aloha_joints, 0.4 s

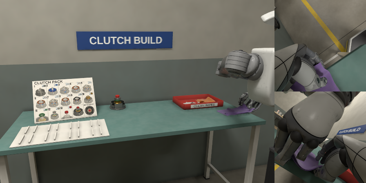R joints 45 63 -87 81 2 59 46, 537 -216 34, -1 66 -75, 0 75 66, 18, tips 16 34 133, 25 68 135, 7 68 135, -11 43 71. L joints 84 -8 -88 76 81 -79 11, 448 -220 34, 0 65 -76, 0 76 65, 22, tips 15 -31 134, 25 -69 135, 7 -69 135, -11 -43 72. Torso joints 809. Base. Camera -834 980 564, 94 -23 -25, -24 -97 0
[1.469, -0.132, -1.543, 1.326, 1.416, -1.384, 0.188, 0.21, 0.015, -0.031, 0.134, 0.025, -0.069, 0.135, 0.007, -0.069, 0.135, -0.011, -0.043, 0.072, 0.782, 1.101, -1.513, 1.414, 0.030, 1.028, 0.805, 0.17, 0.016, 0.034, 0.133, 0.025, 0.068, 0.135, 0.007, 0.068, 0.135, -0.011, 0.043, 0.071, 0.809, 0.000, 0.000, 0.000]

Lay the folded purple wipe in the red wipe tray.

[1.495, -0.135, -1.567, 1.317, 1.450, -1.345, 0.186, 0.12, 0.016, -0.040, 0.132, 0.025, -0.064, 0.135, 0.007, -0.064, 0.134, -0.011, -0.043, 0.071, 0.788, 1.108, -1.520, 1.414, 0.021, 1.023, 0.811, 0.15, 0.015, 0.032, 0.135, 0.026, 0.069, 0.135, 0.007, 0.069, 0.135, -0.011, 0.044, 0.071, 0.809, 0.000, 0.000, 0.000]
